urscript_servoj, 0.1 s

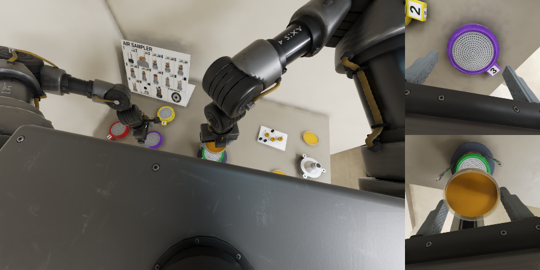R joints 103 -9 -103 131 -70 0 32, 288 -4 275, 0 0 -100, 29 -96 0, 86. L joints 76 54 -122 121 -54 -28 -109, 334 353 78, 0 0 -100, -98 -19 0, 110. Torso joints 879. Base. Camera 108 11 751, 39 8 -92, 20 -98 0
servoj([1.7988, -0.1557, -1.8040, 2.2906, -1.2192, -0.0047, 0.5516]) # right
rq_move(56) # right
servoj([1.3196, 0.9494, -2.1260, 2.1066, -0.9482, -0.4963, -1.9109]) # left
rq_move(0) # left
set_torso([0.879])
set_base([0.000, 0.000, 0.0000])

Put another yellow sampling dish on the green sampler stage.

servoj([1.7698, -0.1601, -1.8307, 2.2771, -1.2195, -0.0362, 0.5375]) # right
rq_move(62) # right
servoj([1.3205, 0.9482, -2.1260, 2.1066, -0.9492, -0.4954, -1.9095]) # left
set_base([0.000, 0.000, 0.0004])
